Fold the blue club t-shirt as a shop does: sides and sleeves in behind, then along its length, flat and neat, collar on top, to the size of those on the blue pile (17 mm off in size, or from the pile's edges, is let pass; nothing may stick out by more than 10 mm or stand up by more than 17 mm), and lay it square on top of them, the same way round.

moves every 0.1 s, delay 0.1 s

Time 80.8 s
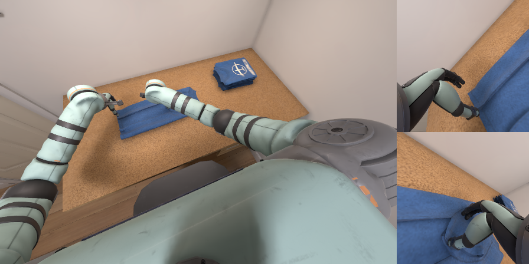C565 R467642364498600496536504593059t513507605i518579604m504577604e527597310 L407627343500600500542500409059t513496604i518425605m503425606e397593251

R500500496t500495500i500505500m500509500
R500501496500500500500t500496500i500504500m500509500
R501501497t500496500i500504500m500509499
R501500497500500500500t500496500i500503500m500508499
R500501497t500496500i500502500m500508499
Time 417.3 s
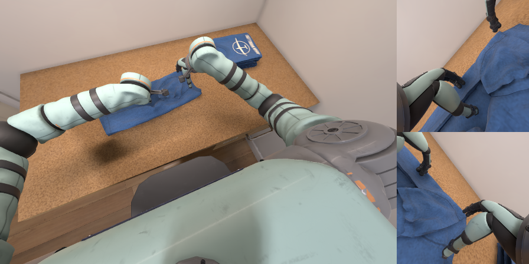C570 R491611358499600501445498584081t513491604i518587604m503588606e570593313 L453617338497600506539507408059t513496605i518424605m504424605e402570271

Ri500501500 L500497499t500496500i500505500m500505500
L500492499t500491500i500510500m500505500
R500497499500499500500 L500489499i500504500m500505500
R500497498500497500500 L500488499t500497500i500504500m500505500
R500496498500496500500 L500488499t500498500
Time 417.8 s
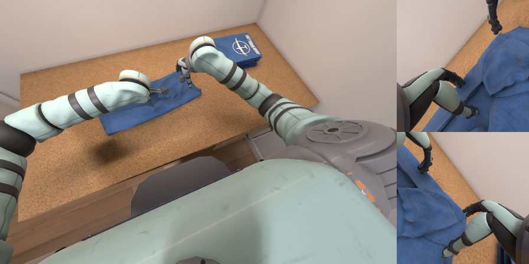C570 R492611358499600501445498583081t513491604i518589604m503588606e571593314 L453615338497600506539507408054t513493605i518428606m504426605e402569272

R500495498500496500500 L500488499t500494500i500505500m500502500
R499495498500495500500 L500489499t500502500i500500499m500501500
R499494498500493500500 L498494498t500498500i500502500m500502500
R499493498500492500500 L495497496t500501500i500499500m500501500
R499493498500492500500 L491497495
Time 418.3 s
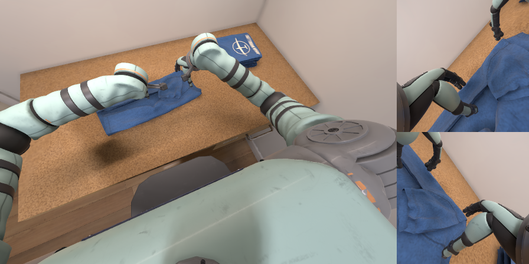C570 R491609357499600501437499578081t513491604i518589604m503588606e572592315 L453610338497600506539507408049t513491605i518430605m504430605e401567272

R499493497500491500500 L488497493500499500500
R500493496500489500500 L484496492
R500493496500489500500 L481496491500499500500
R499494496500489500500 L478496489499498500500
R498494495500489500500 L476496488
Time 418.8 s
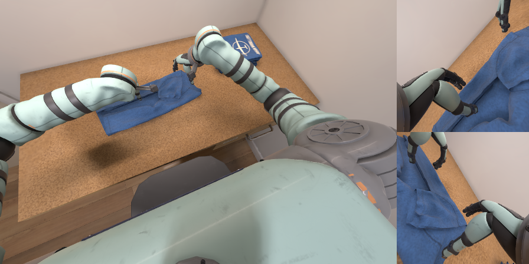C570 R491606356499600501424499564081t513491604i518589604m503588606e574589316 L445609335497600506540507409048t513491605i518430605m504430605e395566267

R499494495500490500500 L475497487499499500500e481492483
R499494495500489500500i500499501 L475498487500498499500
R499495494500489499500 L476499488500498499500
R499495494500489499500 L477500489499498500500
R499496494500489500500 L479501490499498500500
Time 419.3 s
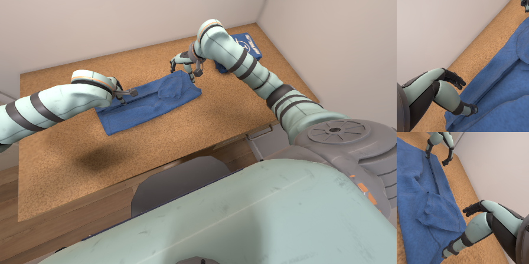C570 R490604354499600501412499547081t513491604i518588605m503588606e575586318 L432608328498600505543505410048t513491605i518430605m504430605e385563257

R500496494500490500500 L481502490499498500500i500501500m500501500
R500496494500490500500 L483502491499498500500t500495500i500504500m500502500
R499496493500489500500m500499499 L484504492t500500499i500501500m500501500
R499497493500489500500 L486505493500498500500
R499498493500489500500 L487506494500498500500t500502500
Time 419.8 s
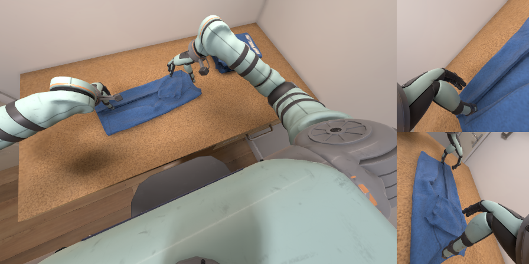C570 R490603350499600501404499528081t513491604i518586605m503588605e576585319 L421610324498600503546504411044t513489605i518432605m504432605e379562249

R499498492499490500500e495501501 L489507494499498500500
R499498493499491500500 L491507495499498500500
R499498494500492500500 L493507496
R500498494500493500500 L495507496500499500500
R500499494500494500500 L496507497500498500500
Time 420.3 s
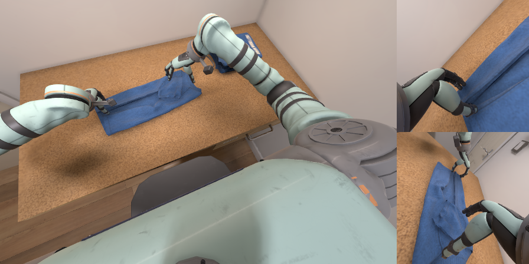C570 R489602347499600500400499509081t513491604i518586605m503587605e575584320 L416615321499600502549503413047t513491605i518431605m504431605e378563244

R500499495500495500500 L497506498
R500499496500496500500 L499504499
R500499497500497499500 L500503499500499500500
R500499498500498499500
R500498498500499500500 L500500499
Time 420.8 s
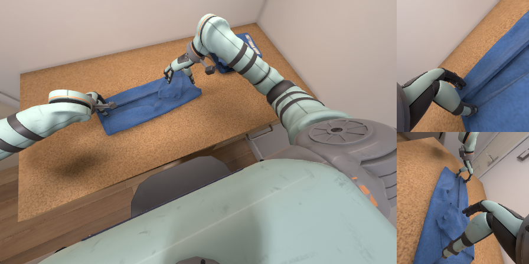C570 R489602345500600500400500500081t513491604i518586605m503587605e574584320 L414618320499600502551503414047t513491605i518431605m504431605e378565243

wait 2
Li500499500m500499500
hold
Lt500501499i500498500m500498500
L501499498t500502499i500498500m500498500
L501499497
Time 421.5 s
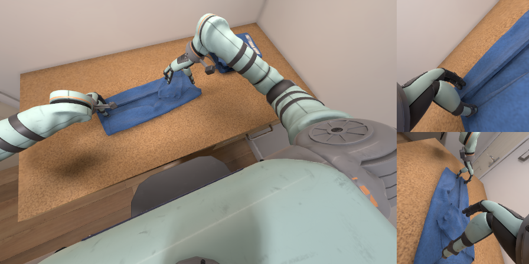C570 R489602345500600500400500499081t513491604i518586605m503587605e574584320 L414619320499600502551502414048t513491604i518430605m504430605e378565243

L501499497t500505500i500497500m500497500
L502499497499500500500t500503500i500499500m500499500
L502499497t500507500i500496500m499495500
L502499497t500504500i500499500m499498500
L502498497t500508500i500495500m499494500
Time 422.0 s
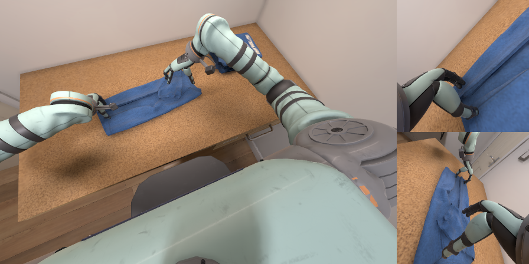C570 R489602345500600500400500499081t513491604i518586605m503587605e574584320 L415619319499600501551502414057t513496604i518426605m503426605e378565243

L501498497t500505500i500498500m500496500
L501499497t500508500i500495500m500493500
L502499497t500505500i500498500m500498500
Lt500506500i500496500m500497500
L501499498t500505499i500496500m500497500
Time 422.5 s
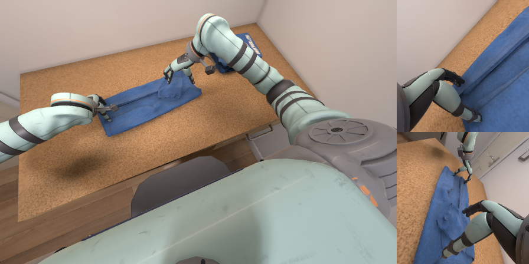C570 R489602345500600500400500499081t513491604i518586605m503587605e574584320 L415619318499600501551502414072t512505604i518422606m503420605e378565242

L501499497i500496500
L502499497i500497500m500497500
hold
L501498498t501500500m501498500
hold
